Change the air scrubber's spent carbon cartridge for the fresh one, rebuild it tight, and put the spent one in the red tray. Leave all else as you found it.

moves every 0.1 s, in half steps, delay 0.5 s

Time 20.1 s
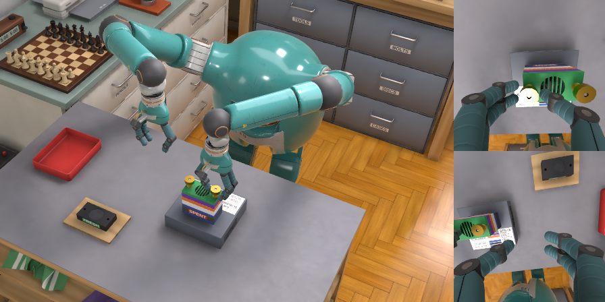C542 R461779563500600500416500554045t500469645i512530646m488530646e428733629 L501796536499600500421500561031t500524645i512476647m488476647e570735567

L500500500502608499500e502516490
L500500500502608499500
L498500501500610500500
L500502500500610500500e501514493
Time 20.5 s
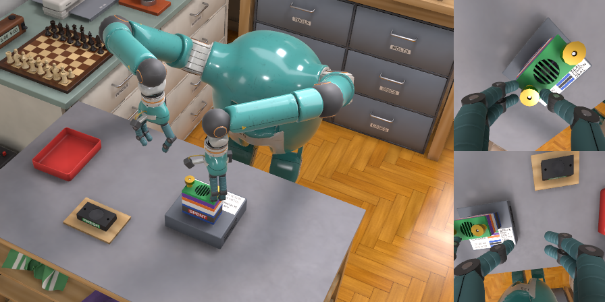C542 R461779563500600500416500554045t500469645i512530646m488530646e428733629 L501796536500600500489500599031t500524645i512476647m488476647e571738564

L500500500500608500500
L500498500499608498500
L500498500499610498500e498510494
L498500501500610500500
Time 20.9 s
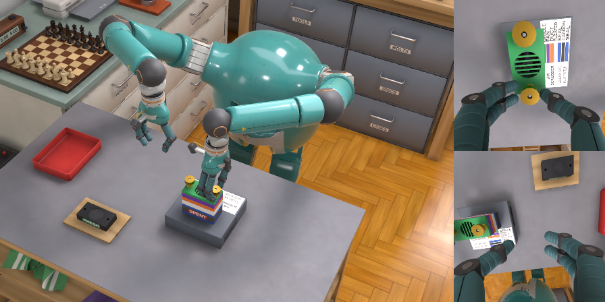C542 R461779563500600500416500554045t500469645i512530646m488530646e428733629 L501796536499600500565500576031t500524645i512476647m488476647e572742562

L498502501502610499500
L502502499501608497500e498514494
L500500500500610500500
L500500500500610500500e500508496
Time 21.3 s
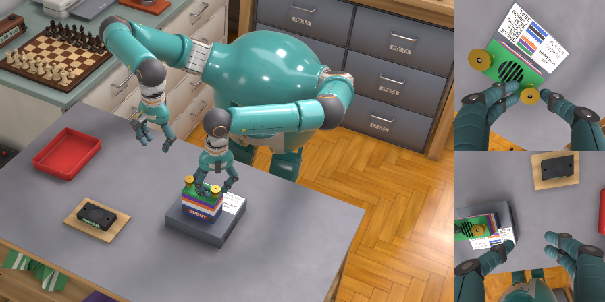C542 R461779563500600500416500554045t500468645i512530646m488530646e428733629 L501796536500600500600500507031t500524645i512476647m488476647e572745560

L500500500500608500500
L500500500500610500500
L500502500501610497500e497508499
L500500500499608498500
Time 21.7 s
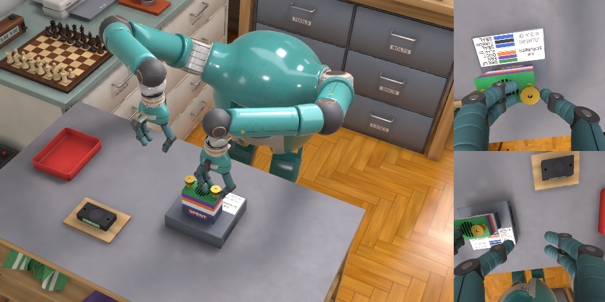C542 R461779563500600500416500554045t500468645i512530646m488530646e428733629 L501796536500600500574500432031t500524645i512477647m488476647e572748558

L498498501500610500500t500497500i500504500m500505500
L500500500500610500500t500492500i500507500m500508500
L500502500500602500500t500496499i500503499m500504499e498508496
L500500500500564500500t500498500i500503500m500503500
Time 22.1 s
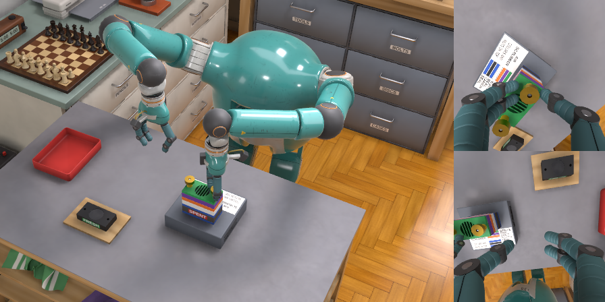C542 R461779563500600500416500554045t500469645i512530646m488530646e428733629 L501796536499600500502500400031t500524645i512477647m488476647e572751557

L500498500500514500500t500498499m500502499
L500500500500456500500t500492498i500507498m500507498
L500500500500412500500t500486495i500511496m500511496
L500500500500392500500t500484494i500512496m500512496e500488504
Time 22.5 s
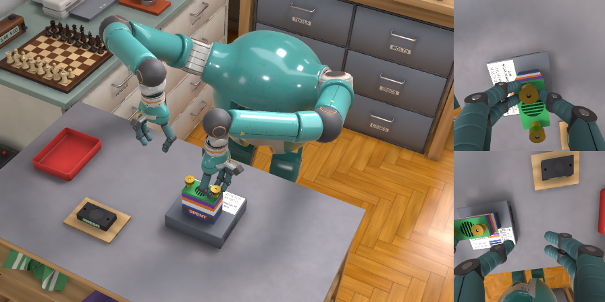C542 R461779563500600500416500554045t500468645i512530646m488530646e428733629 L501796536499600500429499429022t500520645i512480647m488481647e572753556

L500498500500388500500
L501498502500386500500t500490497i500508498m500507498e500484506
L499498503498386501500
L499498503498388501500t500489496
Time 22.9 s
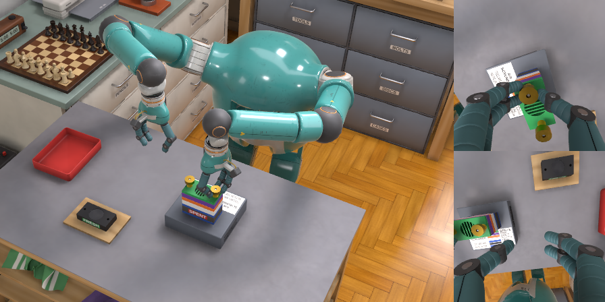C542 R461779563500600500416500554045t500468645i512530646m488530646e428733629 L501796536500600500432500426018t500519645i512482646m488484646e572753556

L499500503501388502500t500487495i500509497m500508498e500486504
L498500501501388502500t500485494i500510496m500509497
L498498501500386500500t500484493i500510496
L498498501500388500500e499484509
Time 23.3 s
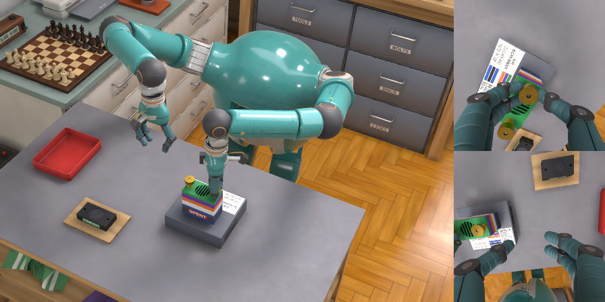C542 R461779563500600500416500554045t500468645i512530646m488530646e428733629 L501796536500600500509500400017t500518645i512483646m488485646e572751557

L496500502498388501500
L496498502498386501500
L496498502499386503500e499484507
L496498502499386503500
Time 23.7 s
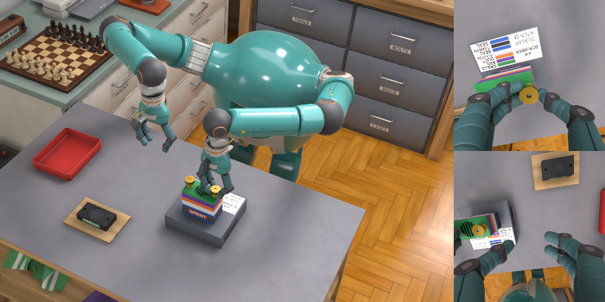C542 R461779563500600500416500554045t500468645i512530646m488530646e428733629 L501796536500600500580500439017t500519645i512484646m488485646e572748558

L496498502499388503500e499482509
L496498500501388502500
L496498500500388500500e495482513
L496498500498386501500
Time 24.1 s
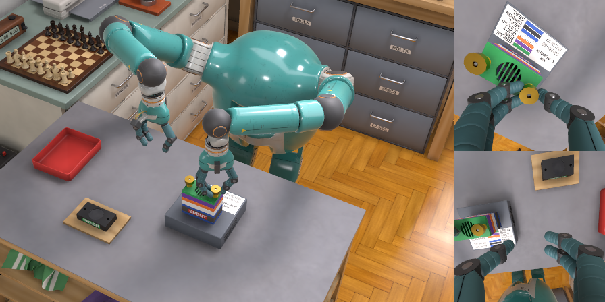C542 R461779563500600500416500554045t500468645i512530646m488530646e428733629 L502796536500600500596500529017t500519645i512484646m488485646e572744560

L496498500498386501500
L497498499499388503500e498482512
L497498497499388503500
L497498497498386501500e493480516
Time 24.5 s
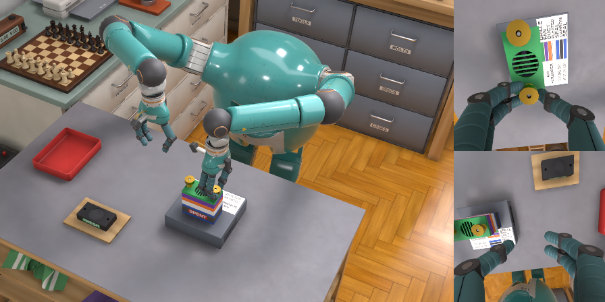C542 R461779563500600500416500554045t500469645i512530646m488530646e428733629 L502796537500600500543500590017t500518645i512484646m488485646e571741562

L497498497498386501500
L497498497498386501500
L498498496498386501500t500489496i500508497m500508497e492480518
L499498498498388501500t500496499i500503499m500503499
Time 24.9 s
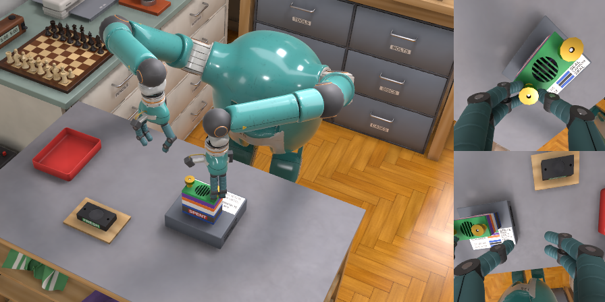C542 R461779563500600500416500554045t500468645i512530646m488530646e428733629 L501796537500600500462500593017t500518645i512484646m488485646e571737564

L499498498498394501500t500501500i500499500m500499500
L501498497500434500500t500502500i500498500m500498500
L501498497500476500500t500503500i500497500m500497500e497492508
Lt500504500i500496500m500496500
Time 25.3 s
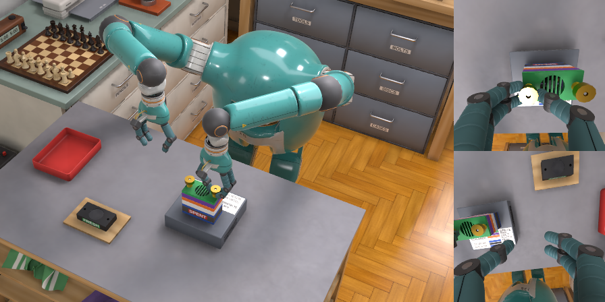C542 R461779563500600500416500554045t500468645i512530646m488530646e428733629 L501796537500600500406500534017t500518645i512483646m488485646e569734567

L500500500500500500500i500497500
Lt500501500m500496500
L500502500500526500500t500501500i500499500
L500500500500570500500i500499500
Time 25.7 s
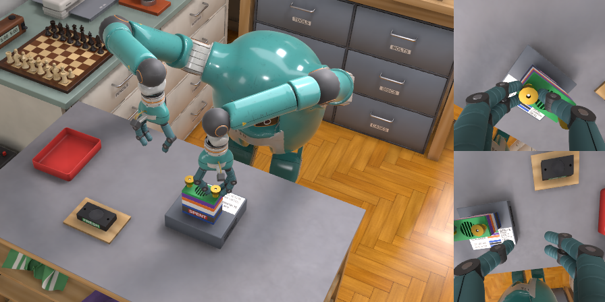C542 R461779563500600500416500554045t500468645i512530646m488530646e428733629 L501796536500600500401500485021t500520645i512481646m488482647e568732569

L500500500500600500500i500499500e507514486
L500500500500610500500t500501500i500499500
L500502500500612500500
L500500500501612497500e503520486
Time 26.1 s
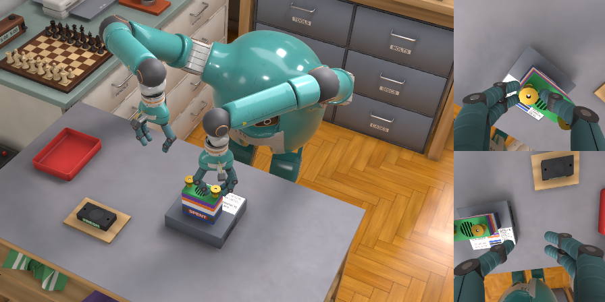C542 R461779563500600500416500554045t500468645i512530646m488530646e428733629 L501796536500600500400500491028t500523645i512478646m488478647e568731569

L500500500501614497500
L500500500500614500500e504514490
L500500500500612500500
L500500500500612500500
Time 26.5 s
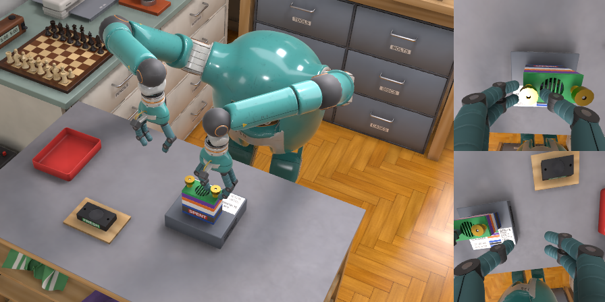C542 R461779563500600500416500554045t500468645i512530646m488530646e428733629 L501796536499600500423500563030t500524645i512477646m488477647e570735566

L500500500502614499500e504516490
L500500500502614499500
L498500501500612500500
L500502500500612500500e501514491
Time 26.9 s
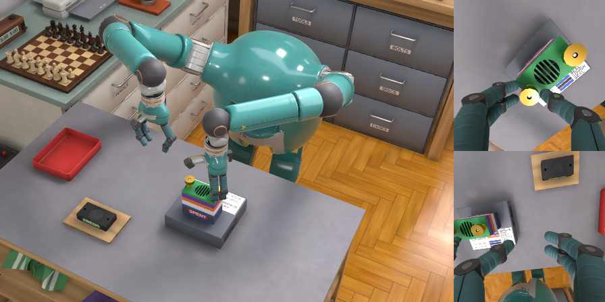C542 R461779563500600500416500554045t500469645i512530646m488530646e428733629 L501796536500600499495500600031t500525645i512477646m488477647e571739564

L500500500499612498500
L500500500499614498500
L500502500502614499500e500514494
L500500500502612499500
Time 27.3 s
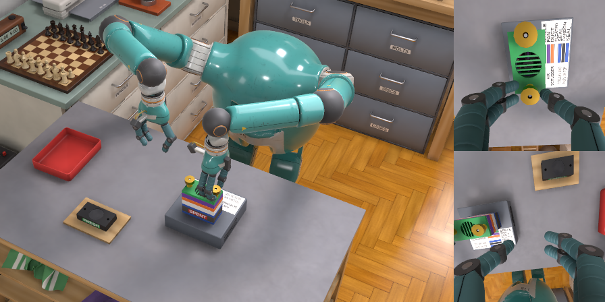C542 R461779563500600500416500554045t500468645i512530646m488530646e428733629 L501796536499600500563500578031t500525645i512477646m488477647e571742562

L500498500500612500500
L500500500500614500500e500512494
L500500500499614498500
L500500500499612498500
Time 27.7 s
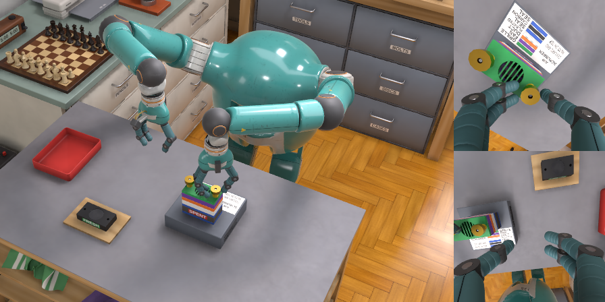C542 R461779563500600500416500554045t500468645i512530646m488530646e428733629 L501796536500600499600500505031t500525645i512477646m488477647e572745560

L498502501502614499500e498512496
L500500500502614499500
L500500500500614500500
L500500500500612500500e500512496
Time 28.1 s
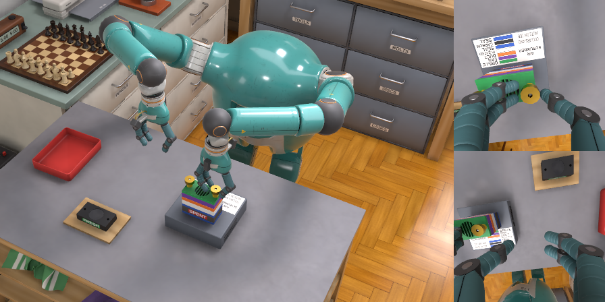C542 R461779563500600500416500554045t500468645i512530646m488530646e428733629 L501796536499600500571500430031t500525645i512477646m488477647e572748558

L500500500499612498500t500492500i500508500m500508500
L500500500499614498500t500498500i500501500m500502500e499508498
L500500500500588500500t500493498i500505498m500506498
L500500500500542500500t500495500i500505500m500505500
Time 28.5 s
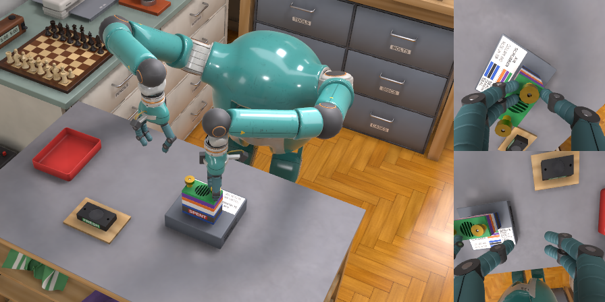C542 R461779563500600500416500554045t500469645i512530646m488530646e428733629 L501796536500600500496500400031t500525645i512477646m488477647e571751557

L500500500500486500500t500499500i500504500
L500500500500432500500t500499500i500501500m500501500e502490504
L500502500500398500500t500492497i500504498m500505497
L500500500500388500500t500487495i500507497m500508496
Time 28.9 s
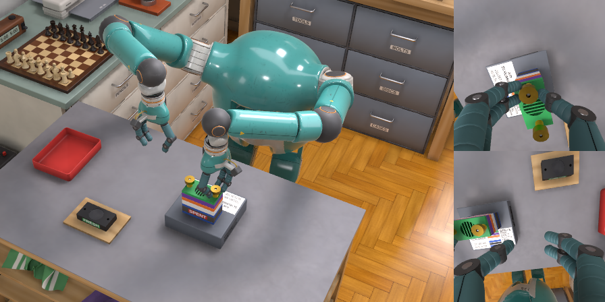C542 R461779563500600500416500554045t500468645i512530646m488530646e428733629 L501796536500600500424500435023t500521645i512480647m488481647e571753557

L498500501501388502500t500490496i500505498m500506497e504488505
L499498503498388501500t500489496i500506498m500507498
L499498503498388501500t500488496i500508498m500508498
L499498503500386500500t500486495i500509497m500509497e500486506
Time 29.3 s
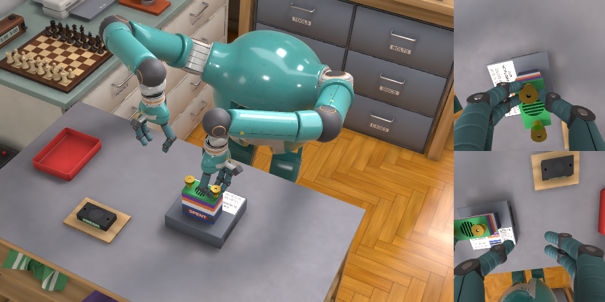C542 R461779563500600500416500554045t500468645i512530646m488530646e428733629 L501796536500600500450500414019t500519645i512483646m488483646e571752557

L499498503501386502500t500484494i500510497m500510497
L496498502499386503500
L496498502498386501500e499486507
L496498502500388500500
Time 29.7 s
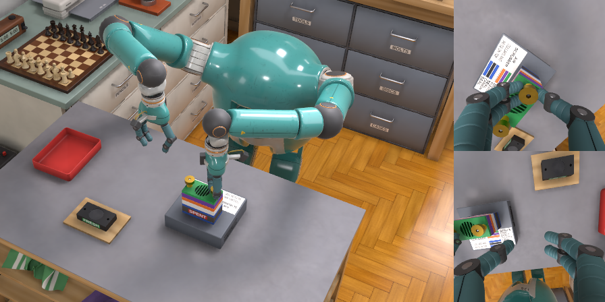C542 R461779563500600500416500554045t500468645i512530646m488530646e428733629 L501796536500600500520500402018t500518645i512483646m488484646e572750557

L496498502500386500500e498482510
L496498502499388503500
L496498502499386503500
L496498500499388503500e498482510
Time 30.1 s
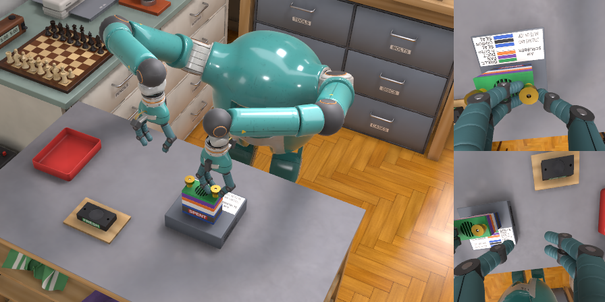C542 R461779563500600500416500554045t500469645i512530646m488530646e428733629 L502796536500600500586500449017t500518645i512484646m488485646e572748558

L496498500498388501500
L496498500498386501500
L496498500501386502500e494482511
L497498499499388503500
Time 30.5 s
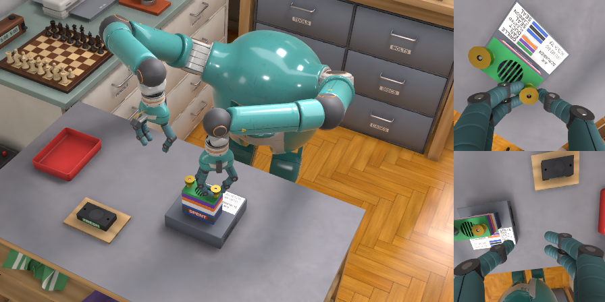C542 R461779563500600500416500554045t500468645i512530646m488530646e428733629 L502796536500600500595500530017t500518645i512484646m488485646e572745560

L497498499498386501500
L497498499498386501500e495482513
L497498497498388501500
L497498497498388501500e493480516
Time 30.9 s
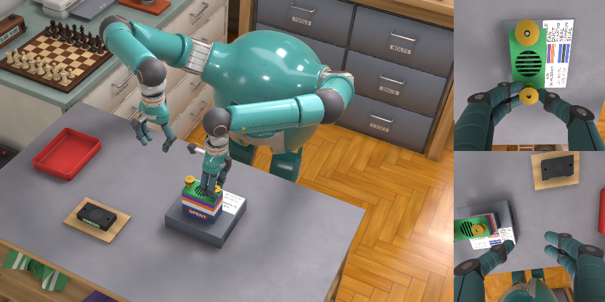C542 R461779563500600500416500554045t500468645i512530646m488530646e428733629 L502796537500600500532500595017t500518645i512484646m488485646e571741562

L498498496499386503500
L499498498499386503500e493480514
L499498498500386500500t500492497i500505498m500505498
L499498498500386500500t500501500i500501500m500501500e489480520
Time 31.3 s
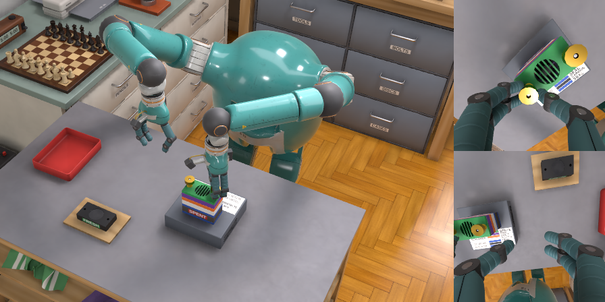C542 R461779563500600500416500554045t500468645i512530646m488530646e428733629 L501796537500600500452500588017t500518645i512484646m488484646e570737565

L501498497498412501500t500502500i500499500m500499500
L502498499498456501500t500503500i500498500m500498500
L500500500500488500500t500503500i500496500m500497500
Lt500504500i500495500m500495500
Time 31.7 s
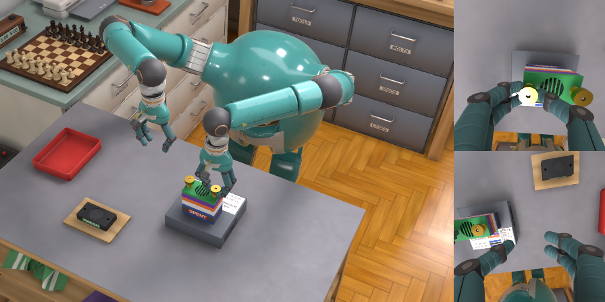C542 R461779563500600500416500554045t500468645i512530646m488530646e428733629 L501796537500600500406500533017t500518645i512484646m488484646e570734567

hold
L500500500500508500500
L500500500500546500500m500498500
L500500500502588499500
